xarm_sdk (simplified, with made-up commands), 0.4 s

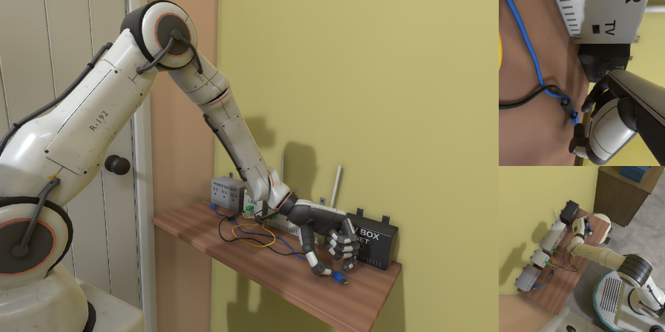R 506 -399 838, -50 -58 -64, 75 -66 0, 14, tips 24 41 154, 24 92 156, 9 62 105, -14 57 94, -30 55 85. Base. Camera -111 -432 1228, 88 41 -23, 44 -90 5
arm.set_servo_cartesian([506.5, -398.8, 838.1, 179.8, 50.1, 48.6])
arm.set_gripper_position(86)
arm.move_thumb(24.1, 41.4, 154.3)
arm.move_index(24.5, 91.5, 156.4)
arm.move_middle(8.9, 61.5, 105.2)
arm.move_ring(-14.0, 57.4, 93.8)
arm.move_little(-30.4, 55.4, 84.7)
base.move(0.0, 0.0, 0.0)

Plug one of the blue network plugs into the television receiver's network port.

arm.set_servo_cartesian([506.3, -400.1, 822.8, 179.8, 50.3, 48.9])
arm.set_gripper_position(87)
arm.move_index(23.8, 91.6, 156.0)
arm.move_middle(8.9, 61.5, 105.3)
arm.move_ring(-14.1, 57.4, 94.0)
arm.move_little(-30.0, 55.4, 84.9)
base.move(-0.1, 0.0, 0.0)
